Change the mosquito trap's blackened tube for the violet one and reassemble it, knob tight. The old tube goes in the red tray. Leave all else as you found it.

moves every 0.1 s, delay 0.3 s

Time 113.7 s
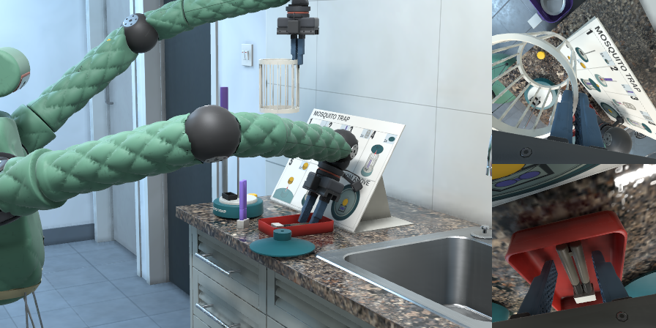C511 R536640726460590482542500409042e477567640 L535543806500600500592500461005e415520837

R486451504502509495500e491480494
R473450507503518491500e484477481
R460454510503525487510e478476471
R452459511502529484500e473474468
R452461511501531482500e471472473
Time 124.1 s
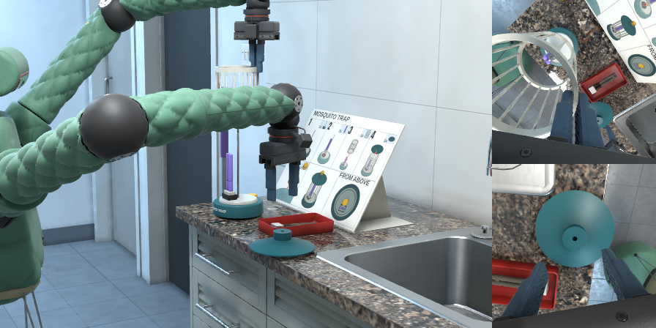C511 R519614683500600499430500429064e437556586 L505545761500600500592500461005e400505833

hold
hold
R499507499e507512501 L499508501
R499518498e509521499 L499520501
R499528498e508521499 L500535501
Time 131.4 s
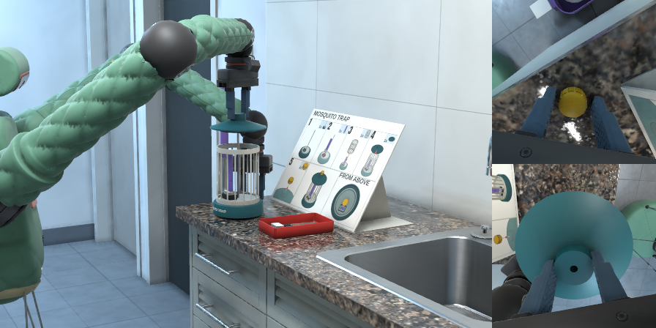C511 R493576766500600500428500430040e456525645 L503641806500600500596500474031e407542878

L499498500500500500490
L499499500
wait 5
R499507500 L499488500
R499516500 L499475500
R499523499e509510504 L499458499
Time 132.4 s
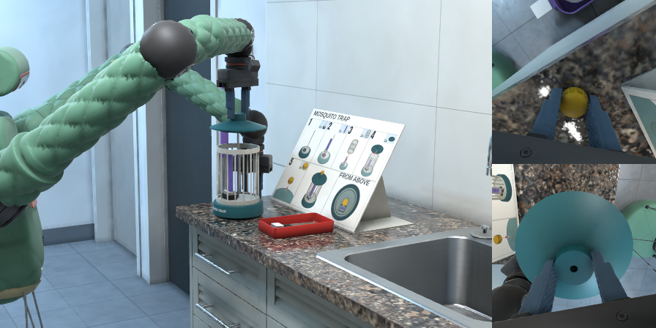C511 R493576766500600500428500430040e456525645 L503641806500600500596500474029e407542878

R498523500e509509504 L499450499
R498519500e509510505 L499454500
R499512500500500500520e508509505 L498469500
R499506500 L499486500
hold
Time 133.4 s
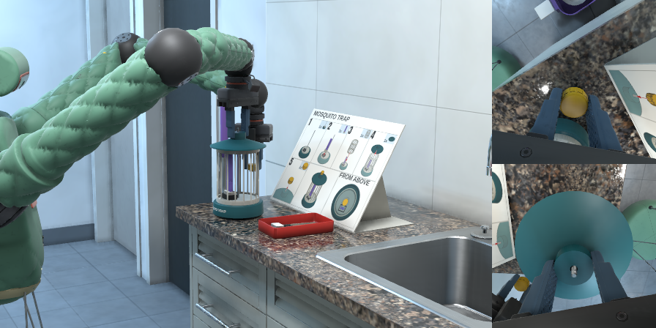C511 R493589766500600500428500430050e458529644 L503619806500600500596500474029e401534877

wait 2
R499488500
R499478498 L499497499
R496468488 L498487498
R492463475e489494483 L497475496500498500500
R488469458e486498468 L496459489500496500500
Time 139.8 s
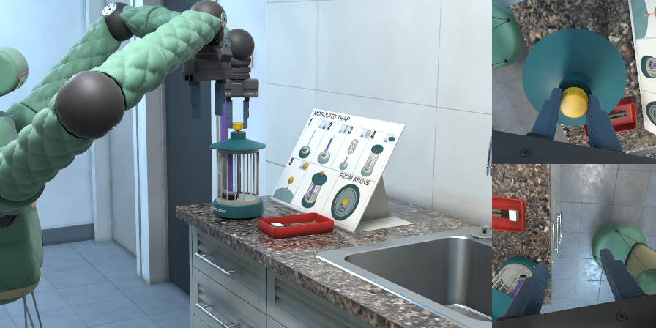C511 R476566695500600500428500430060e428546585 L493583766500600500600500492029e399512851

L498500501500561500500
L498500501500562500500e521532511
L499500501500560500500
L499500501500560500500
L499500501500560500500e518529506
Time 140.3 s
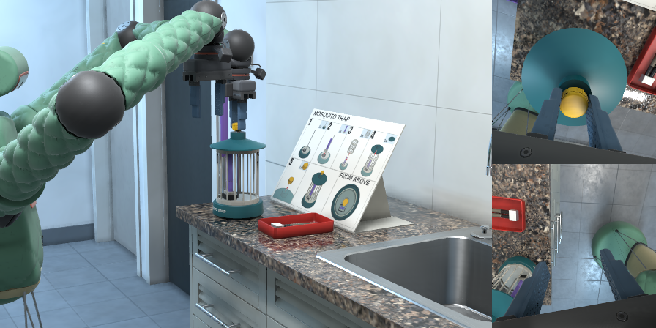C511 R476566695500600500428500430060e428546584 L493584766500600500541500409029e407526860

L498500501500559500500
L498500501500558500500
L499500502500558500500e516526503
L499500502500558500500
L498500501500559500500
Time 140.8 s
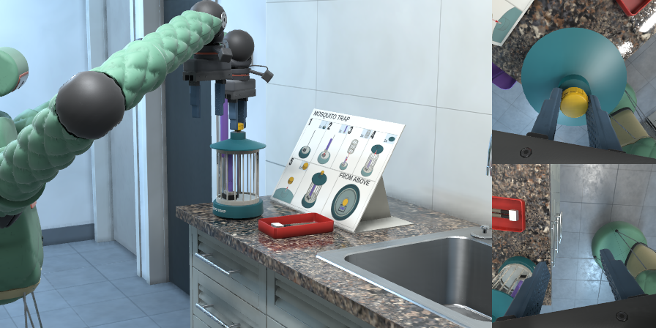C511 R476566695500600500428500430060e428547584 L493584766500600500438500422029e414539865

L499500501500559500500e515525499
L499500502500559500500
L499500502500559500500
L499500501500557500500e513522497
L499500501500558500500
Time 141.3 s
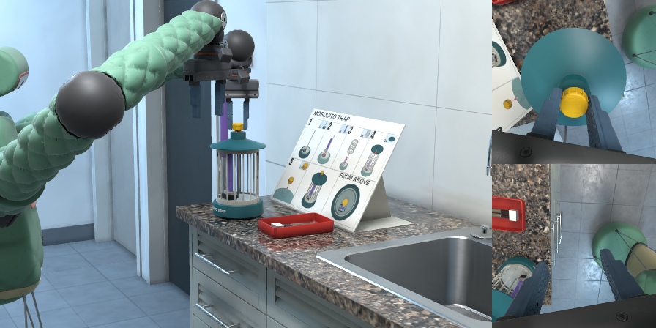C511 R476566695500600500428500430060e428546584 L493584766500600500401500517029e420551867

L498500501500559500500
L499500501500559499500e511521497
L499500501500558500500
L499500501500548500500
L499500501500528500500
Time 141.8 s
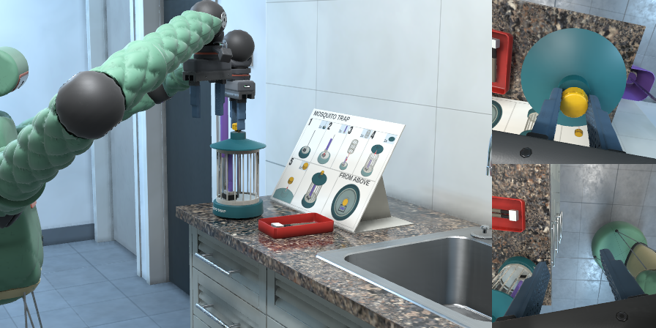C511 R476566695500600500428500430060e428546584 L493584766500600500467500594029e425561868

hold
hold
L499500501500500500513
hold
hold
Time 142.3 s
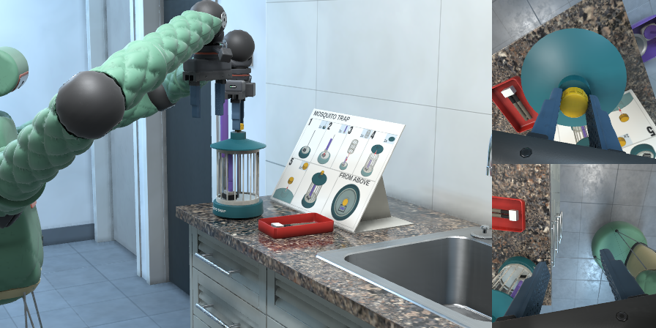C511 R476566695500600500428500430060e428546584 L493584766500600500522500598029e428567867

hold
L497498500500498499500
L497498500500481499500
L498498501500458500500e497489498
L499498501500445500500
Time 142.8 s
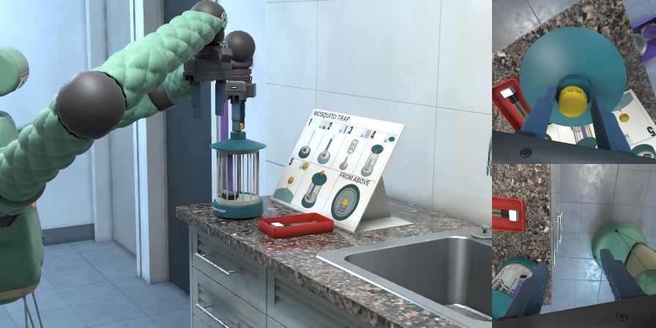C511 R476566695500600500428500430060e428546584 L493584766500600500522500598042e428567867

L499498501500442500500
L498498500500441500500e495485497
L498498501499441500500
L499498501499442499500e494483497
L499499501500442500500
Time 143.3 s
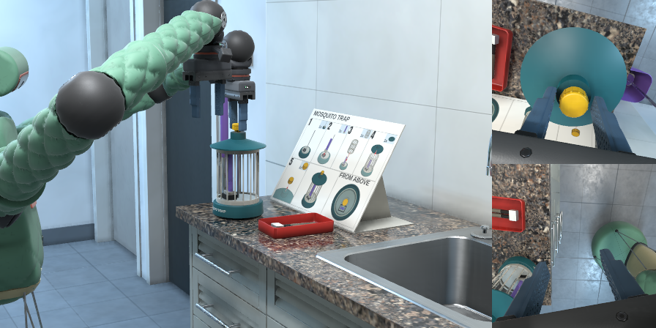C511 R476566695500600500428500430060e428547584 L493584766500600500444500583042e425561868

L498497501500442500500
L498498501500442500500e494483495
L499498501500442500500
L499498500500442499500
L498499501500442499500e492481493
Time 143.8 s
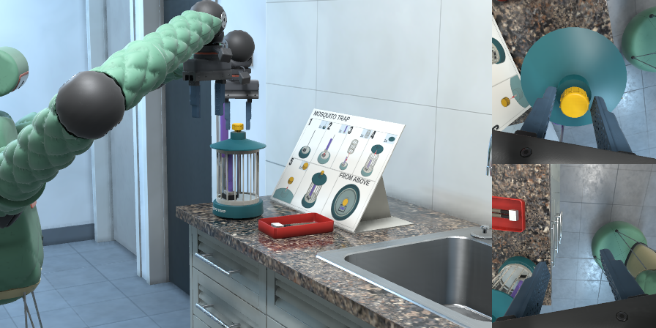C511 R476566695500600500428500430060e428546584 L493584766500600500400500491042e420551867

L498498501500443500500
L498497501500441500500e492479490
L499498500500441500500
L499498500500440499500e491477487
L499499501500439499500
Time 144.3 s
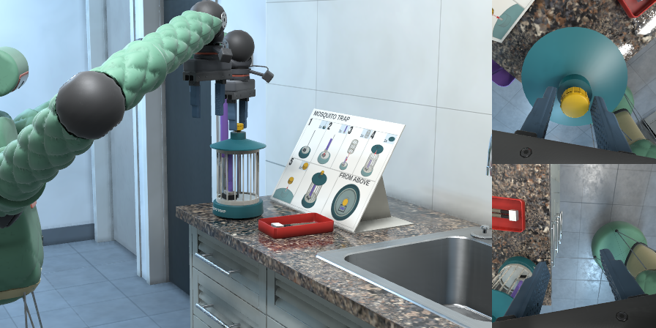C511 R476566695500600500428500430060e428547584 L493584766500600500460500408042e414539865

L498498501500439500500e490476484
L498498501500439500500
L498497501500440500500
L499498501500439499500e489476478
L499498501500445499460
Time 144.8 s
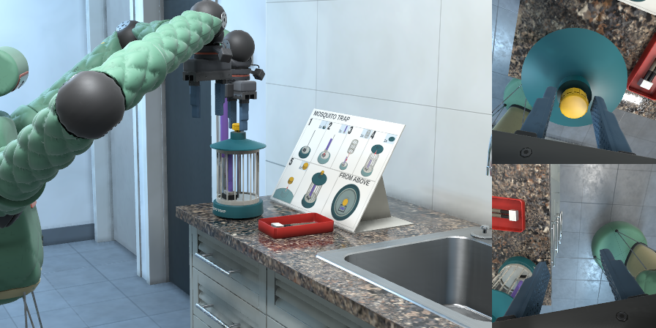C511 R476566695500600500428500430060e428546584 L493584766500600500564500423042e407525860

L498498500500466500460
L498498501500487500464
L499499501
L499499501500506500500
L499500501500528500500
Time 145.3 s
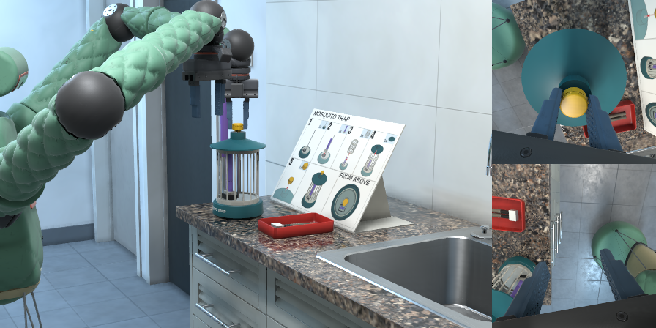C511 R476566695500600500428500430060e428547584 L493583766500600500600500498029e399513851

L499500501500550500500e521527514
L499500501500560500500
L499500501499560500500
L499500500500562501500e523533512
L499500501500561500500
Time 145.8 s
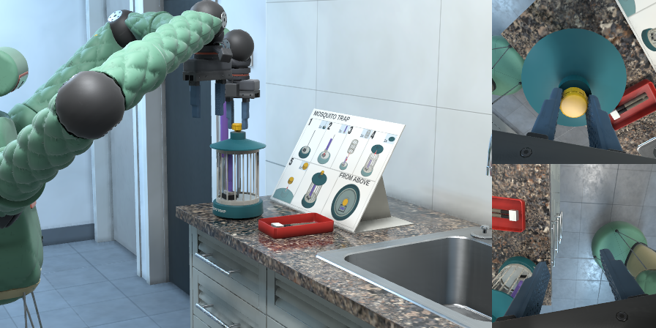C511 R476566695500600500428500430060e428546585 L493583766500600501588500452029e402517855

L498500501500562500500
L498500501500561500500e519530507
L498500501500561500500
L498500501500560500500
L498500502500559500500e518528503
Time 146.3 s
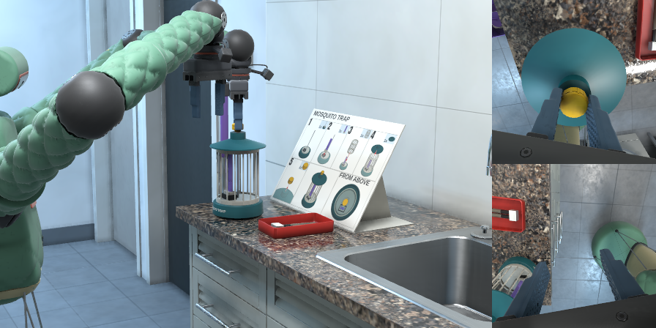C511 R476566695500600500428500430060e428546584 L493583766500600500497500400029e411532863

L498500502500559500500
L499500502500560500500e516527501
L499501502500558500500
L499501502500558500500
L499501502500558500500e514524499
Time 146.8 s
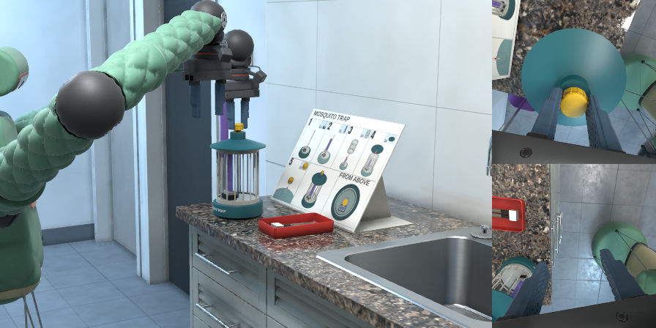C511 R476566695500600500428500430060e428546584 L493583766501600500410501457029e417545867

L499501502500558500500
L499501502500559500500
L499501502500558500500e513522497
L499501502500559500500
L499501501501558500500
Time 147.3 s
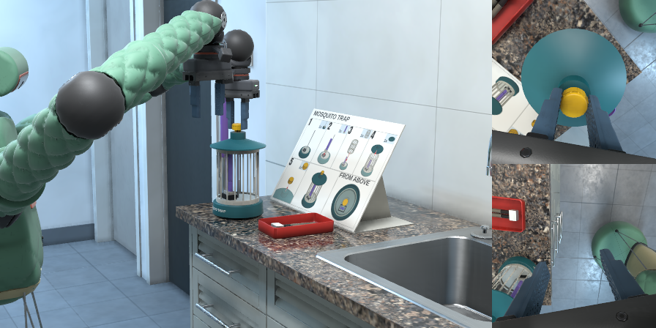C511 R476566695500600500428500430060e428547585 L493583766500600500418500557029e423556868

L500501501501558500500
L500501501500547500500e509516495
L499501501500526500500
L499501501
hold
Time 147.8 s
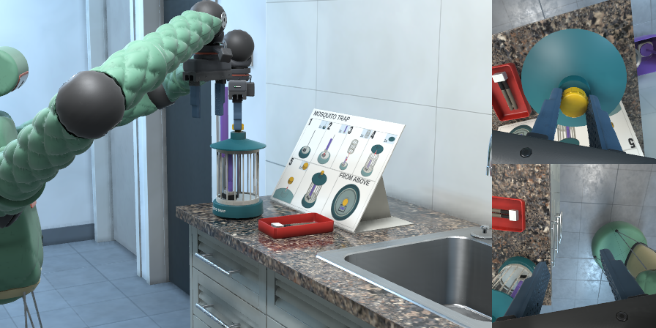C511 R476566695500600500428500430060e428546584 L493583766500600500508500600029e427566868

hold
L500501501500500500513
hold
hold
hold
L497497501500489499500
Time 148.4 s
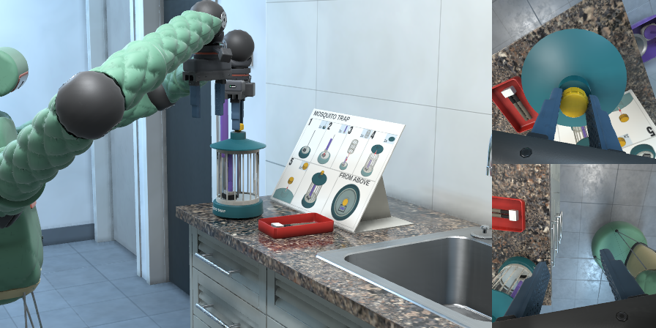C511 R476566695500600500428500430060e428547584 L493584766500600500522500598029e428567867

L497497501500467499500
L498497500500449500500
L498498500500443500500e496485497
L499499501500443500500
L499498501500443500500
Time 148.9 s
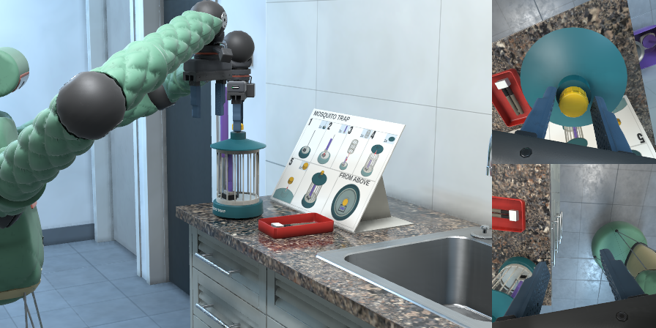C511 R476566695500600500428500430060e428547584 L493584766500600500501500600042e427566868

L499499501499442500500e495484497
L498498501499441499500
L498498501500442500500
L498498501500443500500e495484494
L499498501500442500500
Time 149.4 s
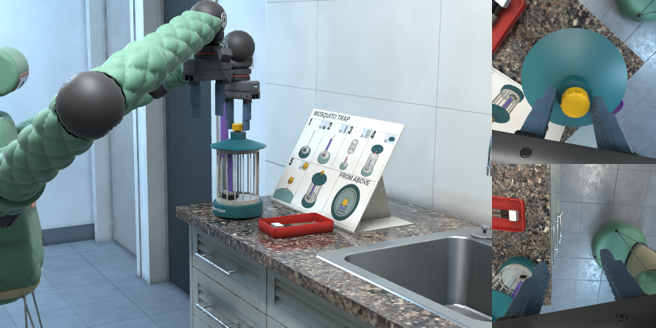C511 R476566695500600500428500430060e428546584 L493584766500600500413500550042e423556868

L498498501500441500500e493482494
L499498501500442499500
L499497501500442499500e492480492
L498498501500443500500
L498498500500442500500e492479489
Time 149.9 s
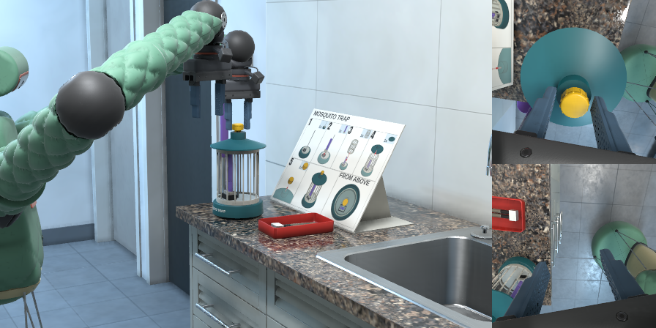C511 R476566695500600500428500430060e428546584 L493584766499600500414500449042e418545867

L499498500500440500500
L499498501500439499500
L498498501500440499500e490477486
L498498501500440500500
L498498500500440500500
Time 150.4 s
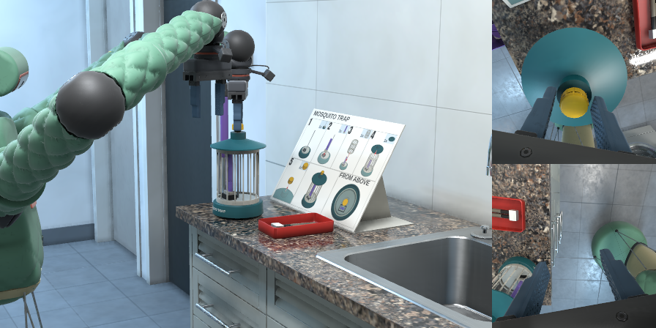C511 R476566695500600500428500430060e428547584 L493584766500600500505500400042e411533863

L499498501500438500500e490475479
L499498501500440500460
L498498501500457499460
L498499501500480499460
L499498501
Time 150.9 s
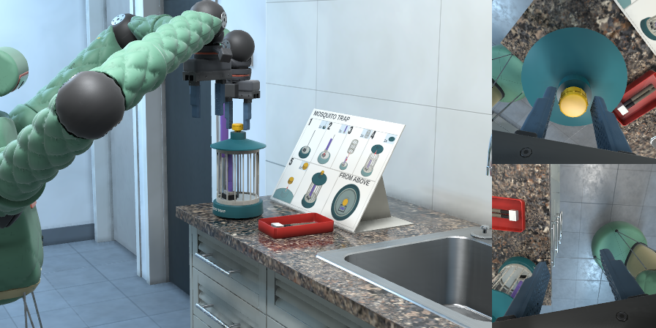C511 R476566695500600500428500430060e428546584 L493584766500600500592500461042e403518855

hold
L499498501500518500500
L499499500500542500500
L499499501500556500500e521530515
L499500501499561500500
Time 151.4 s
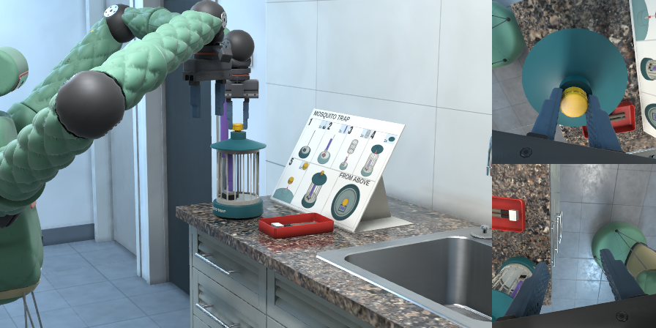C511 R476566695500600500428500430060e428546585 L493584766500600500600500499029e400513852

L498499500499561500500e521531513
L498499500500561500500
L498499500500562500500
L498500500500561500500e520531508
L498500500499561500500
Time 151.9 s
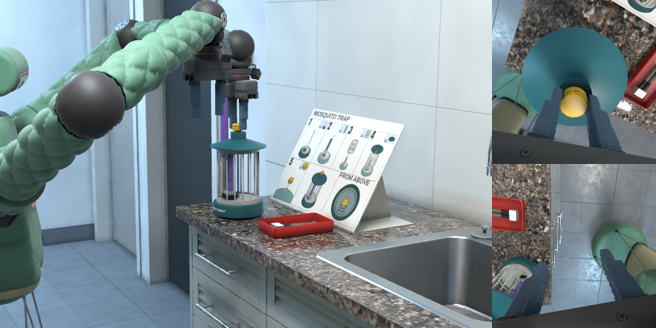C511 R476566695500600500428500430060e428546584 L493584766500600500557500418029e407526860

L498500500499560500500
L498500500500558500500e517528503
L498500500500558500500
L498500500500558500500e516526501
L498500501500558500500
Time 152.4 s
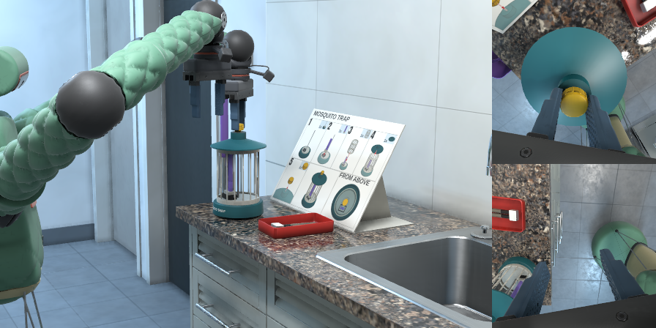C511 R476566695500600500428500430060e428546584 L493584766500600500443501418029e416542866

L498500501500559500500e515525499
L499500501500559501500
L499500500500559500500
L498500500500559500500e513523498
L498500501500558501500
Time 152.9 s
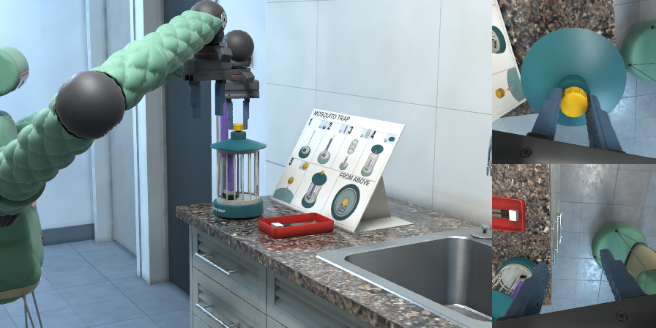C511 R476566695500600500428500430060e428546584 L493584766501600501400501499029e420551868

L499500501500559501500
L499500500500559500500e512522496
L499500500500558500500
L499500500500554500500
L499500500500535500500
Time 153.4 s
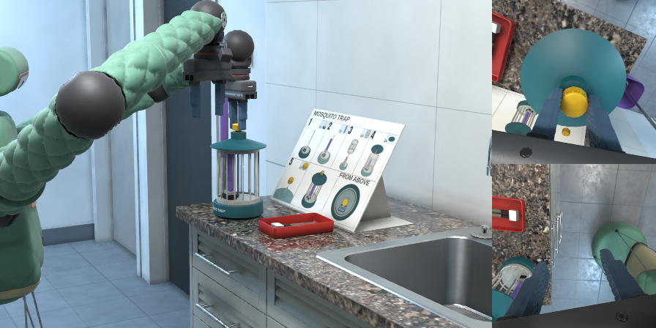C511 R476566695500600500428500430060e428546584 L493584766500600500461500592029e426563868

L498500500500514500500
hold
hold
L499500500500499500513
hold
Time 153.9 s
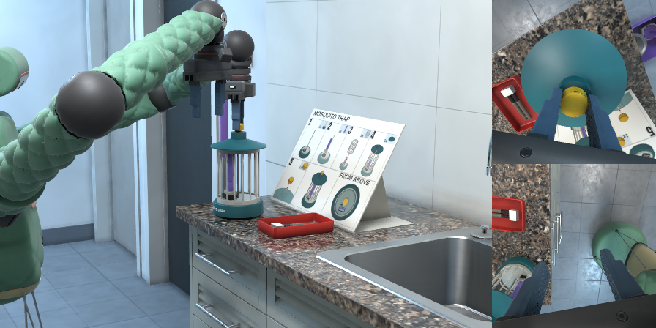C511 R476566695500600500428500430060e428546584 L493584766500600500522500597029e428568867

hold
hold
L498498501500496500500
L498498501500476500500e499494498
L498498501500455500500
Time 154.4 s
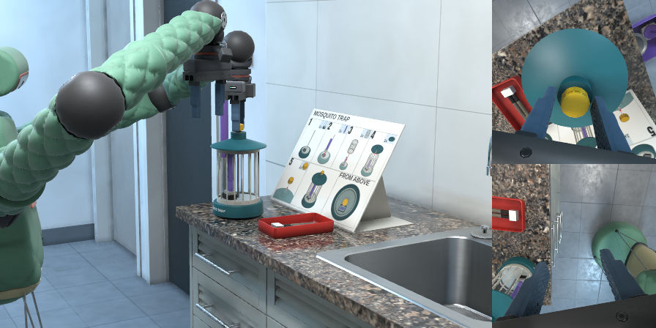C511 R476566695500600500428500430060e428547584 L493584766500600500522500598042e428568867

L498497501500444500500
L498498501500442500500e495485498
L499498500500443500500
L498498501500441499500
L499498501500442499500e494484497
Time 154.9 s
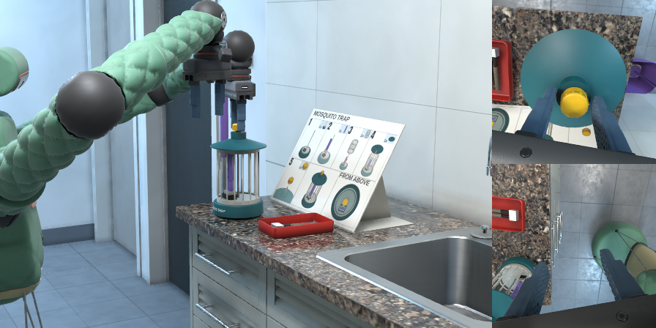C511 R476566695500600500428500430060e428546584 L493584766500600500459500591042e426563868

L498498501499443500500
L498497501499441500500
L498498501500442500500e494482495
L499498501500442499500
L499498500500441499500
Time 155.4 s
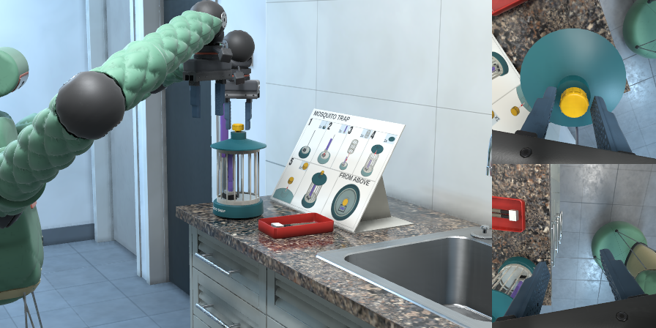C511 R476566695500600500428500430060e428547584 L493584766500600500400500508042e421553868

L499499501500441500500e493481492
L499498501500443500500
L498497501500442500500
L498498501500441500500e492479489
L498498500500440499500
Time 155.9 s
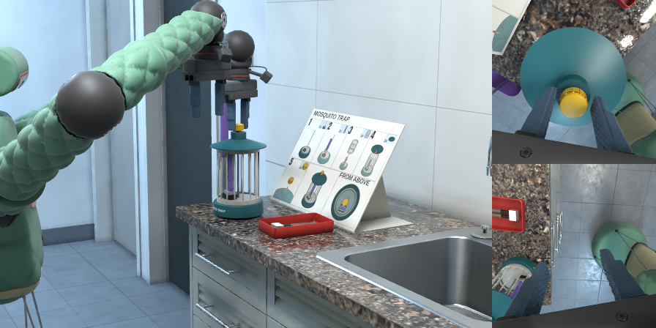C511 R476566695500600500428500430060e428546584 L493584766500600500446500416042e416542866

L498498500500440499500
L498498501500439500500e491477484
L499498501500440500500
L499498501500438500500
L499498501500439500500e489476479
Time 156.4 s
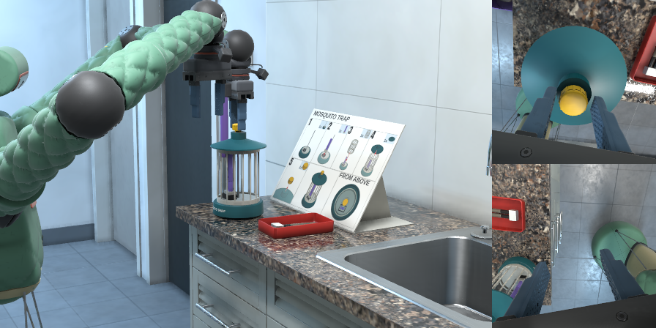C511 R476566695500600500428500430060e428546584 L493584766500600500549500413042e409529862

L498498501500448500460
L498497500500471499460
L499498501500490499462
hold
hold
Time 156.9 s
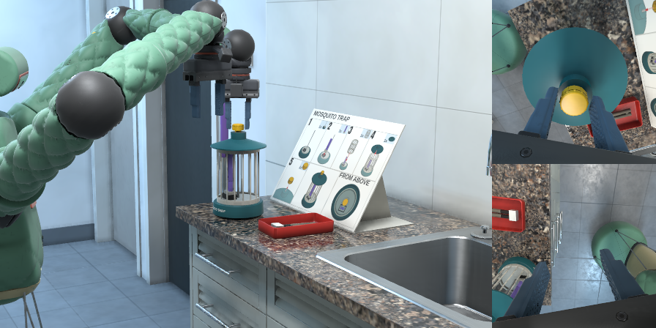C511 R476566695500600500428500430060e428546584 L493583766500600500600500496029e401515853

hold
L498499501500526500500
L498500501500550500500
L499500501499561500500e523532516
L499500501499561500500
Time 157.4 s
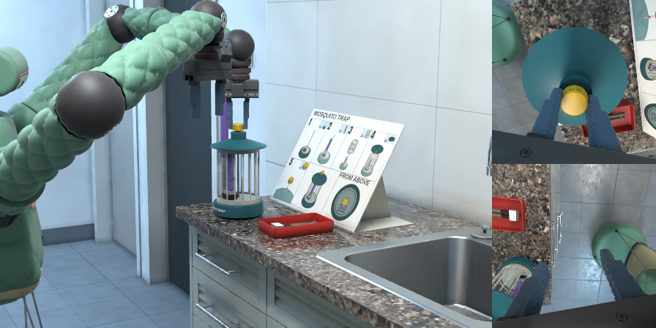C511 R476566695500600500428500430060e428546585 L493583766500600500600500496029e400514852

L499500500500563500500
L499500500500561500500
L499500501500561500500e519530508
L498500501499562500500
L498500500499561500500
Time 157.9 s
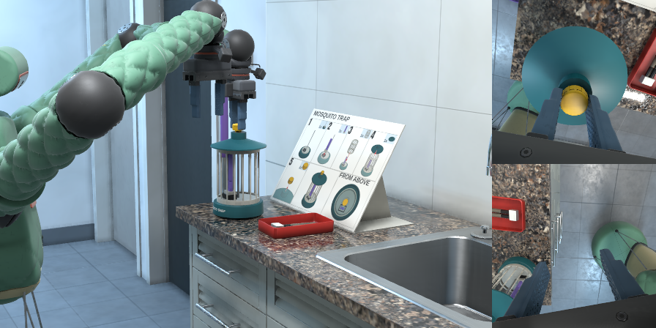C511 R476566695500600500428500430060e428546584 L493583766500600501532501405029e410530862

L499500499499559500500e518528504
L498500499499559500500
L498500499499558500500
L498501500499559500500e516528502
L498501500499559500500
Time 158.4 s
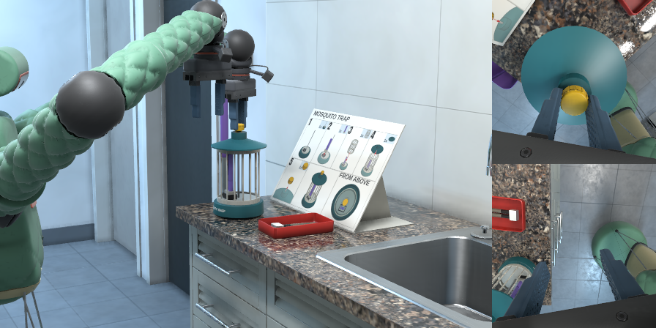C511 R476566695500600500428500430060e428546584 L493583766500600501438501421029e415540865

L498502500499558500500
L498502500500559501500e515526498
L498503500500558501500
L498503499500557500500
L498504499500553500500e505508498
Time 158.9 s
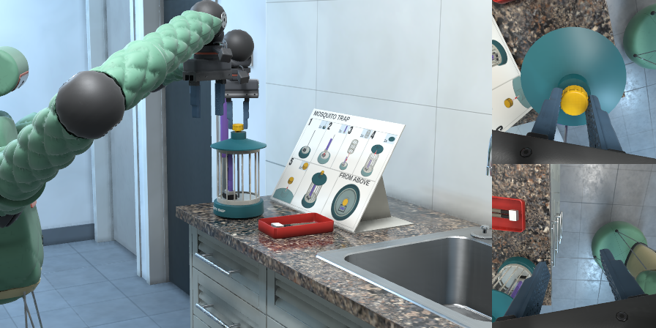C511 R476566695500600500428500430060e428546584 L493583766501600500401501515029e421552868

L498504500500550501500e502501498
L497503500500544501500e503504498
L497503499500539501500e501499497
L497503500500535501500e501500498
L497503500500532500500
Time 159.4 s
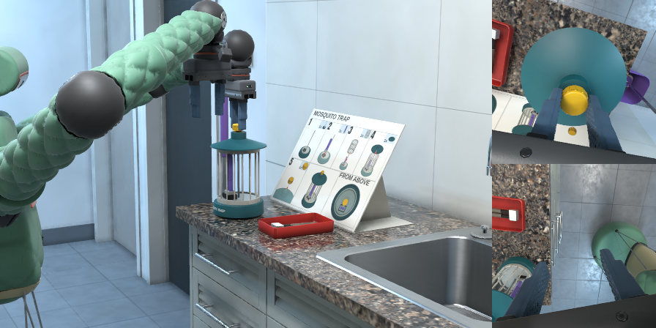C511 R476566695500600500428500430060e428546584 L493584766501600500456500590029e423557868

L498503501500529500500
L499503502500525500500
L499503502500522501500e507511497
L499503502500520501500
L499503502500514500500
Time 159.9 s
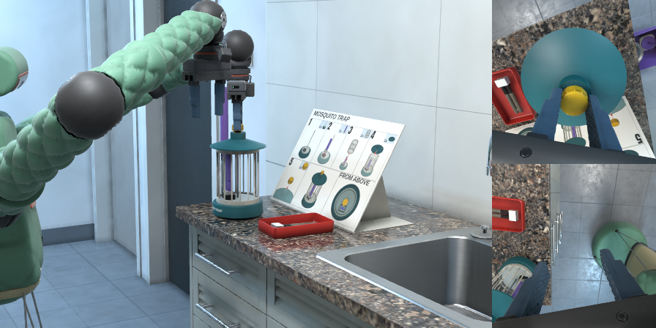C511 R476566695500600500428500430060e428546584 L493584766501600500512500599029e424558868

hold
hold
L499502502501502500523
L499500502
L499499502
